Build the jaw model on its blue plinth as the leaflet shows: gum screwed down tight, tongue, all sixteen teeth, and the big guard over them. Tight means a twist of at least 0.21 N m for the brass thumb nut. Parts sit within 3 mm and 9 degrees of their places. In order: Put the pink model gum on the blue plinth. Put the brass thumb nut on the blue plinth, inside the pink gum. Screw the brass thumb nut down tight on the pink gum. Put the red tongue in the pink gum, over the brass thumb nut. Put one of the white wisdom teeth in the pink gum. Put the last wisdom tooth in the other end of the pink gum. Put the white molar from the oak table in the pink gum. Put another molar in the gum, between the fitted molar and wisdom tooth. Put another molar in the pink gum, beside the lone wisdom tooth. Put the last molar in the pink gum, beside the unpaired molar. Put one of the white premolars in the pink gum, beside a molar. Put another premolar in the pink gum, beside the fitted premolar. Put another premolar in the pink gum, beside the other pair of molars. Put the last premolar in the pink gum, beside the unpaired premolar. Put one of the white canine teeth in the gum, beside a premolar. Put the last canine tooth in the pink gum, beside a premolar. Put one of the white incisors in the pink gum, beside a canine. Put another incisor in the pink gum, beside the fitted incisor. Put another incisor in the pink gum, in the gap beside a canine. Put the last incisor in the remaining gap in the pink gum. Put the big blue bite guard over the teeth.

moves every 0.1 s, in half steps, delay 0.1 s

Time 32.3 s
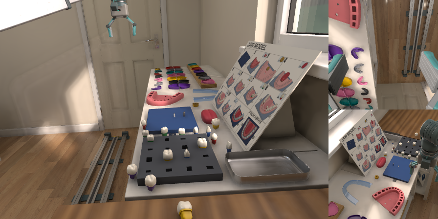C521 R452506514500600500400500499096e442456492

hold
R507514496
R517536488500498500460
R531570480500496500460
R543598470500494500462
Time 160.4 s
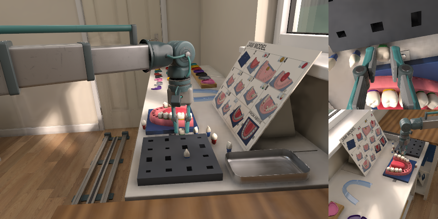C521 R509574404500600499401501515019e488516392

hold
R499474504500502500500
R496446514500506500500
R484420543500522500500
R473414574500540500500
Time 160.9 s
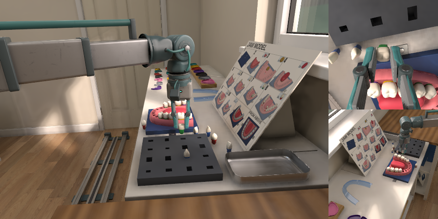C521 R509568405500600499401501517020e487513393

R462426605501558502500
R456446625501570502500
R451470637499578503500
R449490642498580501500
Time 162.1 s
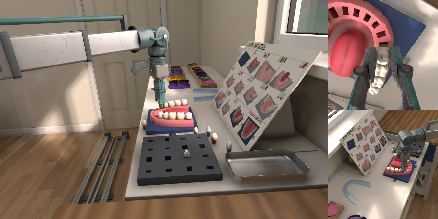C521 R492564451499600498452501588019e475507435

hold
R500502500502500499500
R499506498
R499510498504500499500
R500512500
R500514500
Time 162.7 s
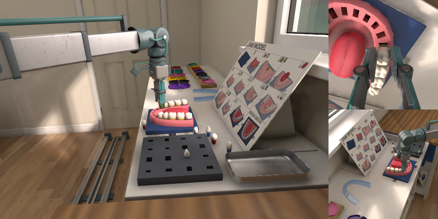C521 R492565451499600499452500588019e475508434

R500516500
R500516500
R500514500
R500512500
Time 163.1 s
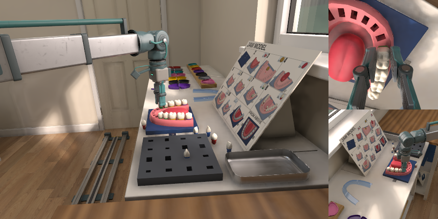C521 R492567451500600500452500588019e475510434

hold
hold
R500502500500498500510
R500502500500498500507
hold
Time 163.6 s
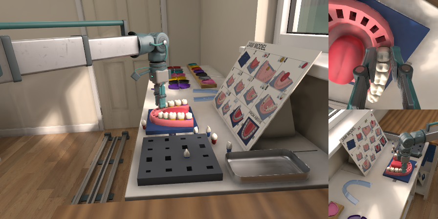C521 R492568451500600500452500588019e475511434

R500502500500500500500
R500496500
R500476500
R500456500
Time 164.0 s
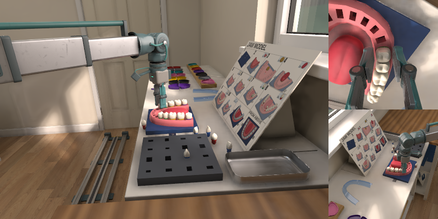C521 R492569451500600500452500587026e475512434

R500446500
R500450500
R500466500
hold
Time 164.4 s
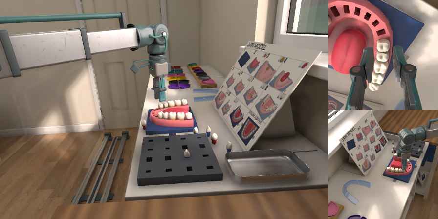C521 R492561451500600500452500587026e475505434

hold
hold
B501500500
B509500500
B524500500
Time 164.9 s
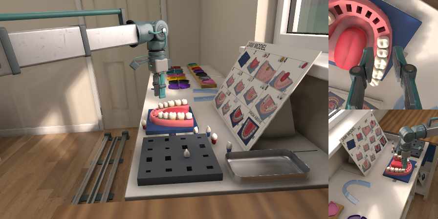C521 R492559451500600500452500587026e475503434

B540500500
B548500500
B548501500
B541501500
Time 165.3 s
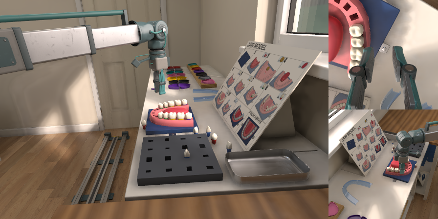C521 R492559466500600500452500587026e475503448

B527500500
B510499500
hold
hold
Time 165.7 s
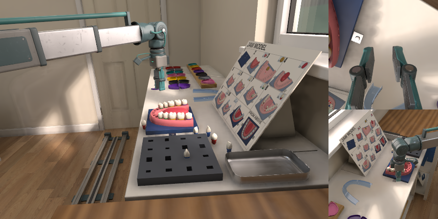C521 R492559479500600500452500587026e474503462

hold
hold
hold
hold
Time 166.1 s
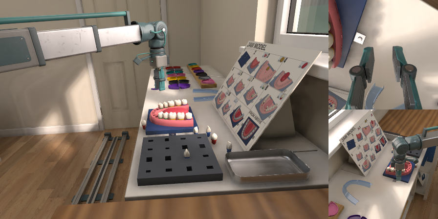C521 R492559478500600500452500587026e474503461

hold
hold
R503500495
R512500473498498501500
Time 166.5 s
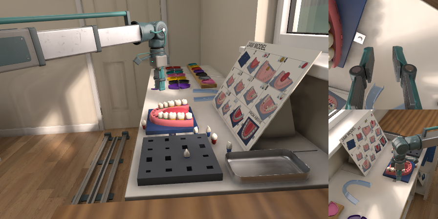C521 R492559478500600500452500587026e474503461

R526500443499494503500
R542500407497490503500
R554500380497488503500
R562500360495486504500
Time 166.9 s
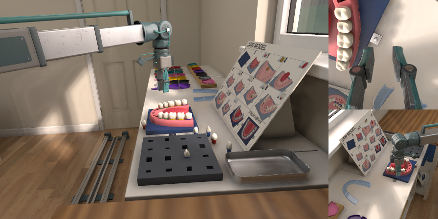C521 R497559468499600499448500586026e478503454

R567502355496486506500
R566504353496486506500
R566504353496486506500
R566506353495484504500
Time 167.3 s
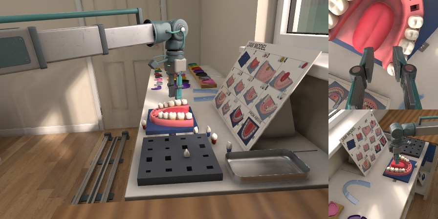C521 R509559443496600497441500581026e489503434

R568508352495484504500
R568512352494486506500
R566514353494486506500
R565520355496486506500
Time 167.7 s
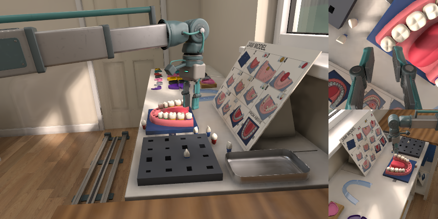C521 R520561417493600494434500575026e500504413

R562524365495486504500
R549530392497490503500
R534532424497492503500
R518524458
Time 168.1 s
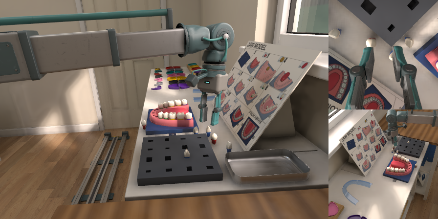C521 R530565395491599491429499570026e511508394

R507514483
hold
hold
hold
R500512500499498498500
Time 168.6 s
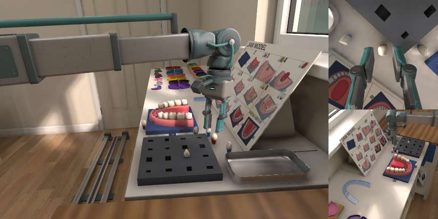C521 R532568392490599490428500569026e514511390

R500524500499496498500
R500534500
R500534500
R500526500
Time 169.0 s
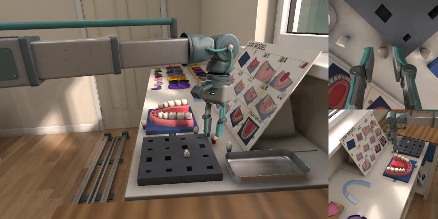C521 R532572392491599490427500568026e513514390

hold
hold
hold
R500500500500500500474
hold
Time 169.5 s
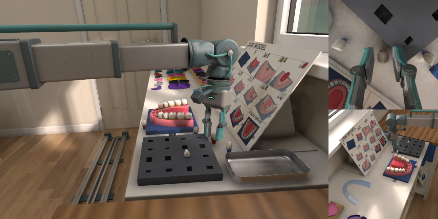C521 R532574392491599490426500568026e513517390

hold
hold
hold
hold
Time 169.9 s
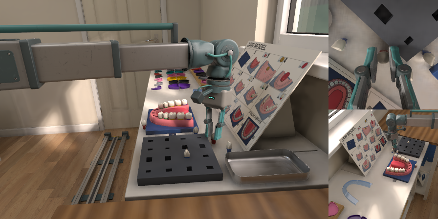C521 R532574392491599490426500568016e513517390

hold
hold
R496472506
R488442516
R464420545
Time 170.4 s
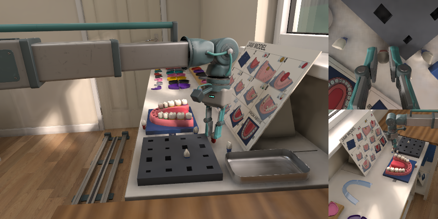C521 R532572392491599490426500568016e513516391

R440418576
R420432603500502500500
R409448615
R403468623
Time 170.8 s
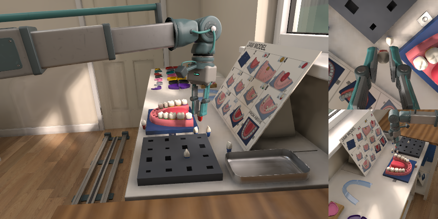C521 R521558405491599490427501568016e505504400

R402482626500502500500
R400494628
R400504627501504502500
R403518623
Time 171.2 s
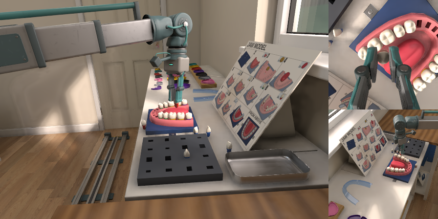C521 R506555424492599489427501569016e489500418

R411530615
R432540589
R454544559502502499500
R478534528
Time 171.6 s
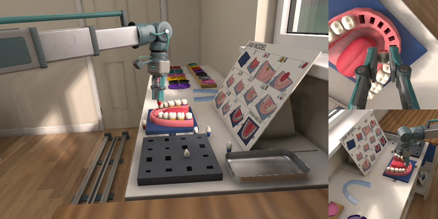C521 R490560445491599489428501570016e476504435

hold
hold
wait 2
R500504500
R500510500498498501500
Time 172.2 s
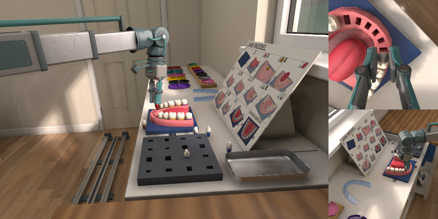C521 R488564448491599490429501570016e473508438

R500514500
R500514500
R500514500
R500514500
